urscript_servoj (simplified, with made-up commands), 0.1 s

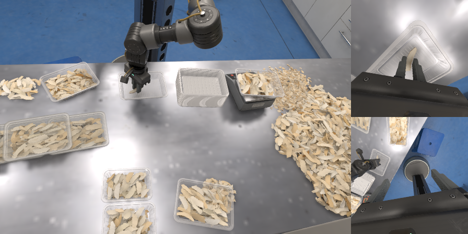R joints 151 -8 -119 94 -42 58 -158, 412 52 418, 0 0 -100, 0 -100 0, 110. L joints 93 47 -117 116 -67 -9 147, 438 327 33, 0 0 -100, -17 -99 0, 17. Torso joints 690. Camera 978 745 892, -51 -20 -84, -56 81 16
right: servoj([2.6439, -0.1451, -2.0690, 1.6382, -0.7352, 1.0064, -2.7550])
right: rq_move(0)
left: servoj([1.6189, 0.8212, -2.0436, 2.0193, -1.1622, -0.1565, 2.5576])
left: rq_move(216)
set_torso([0.690])

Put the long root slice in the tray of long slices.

right: servoj([2.6436, -0.1456, -2.0695, 1.6372, -0.7352, 1.0069, -2.7556])
left: servoj([1.6648, 0.8323, -2.0252, 2.0544, -1.2031, -0.1182, 2.5843])
left: rq_move(217)
